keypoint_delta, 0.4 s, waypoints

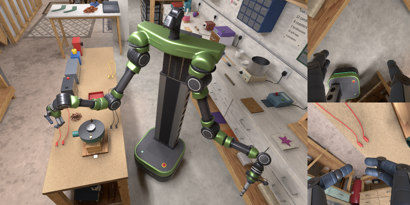R -598 949 716, -22 95 -22, 91 12 -39, 24, tips 0 -21 129, 12 20 131, -12 20 131. L 658 1169 445, 1 100 -9, -66 -7 -75, 126, tips 0 75 145, 12 -74 147, -12 -74 147. Base. Camera 1972, 3 70 71, 100 -5 0

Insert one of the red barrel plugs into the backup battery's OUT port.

R472564482538513505555506547t500499500i500500500m500500500 L500500500 B500500500
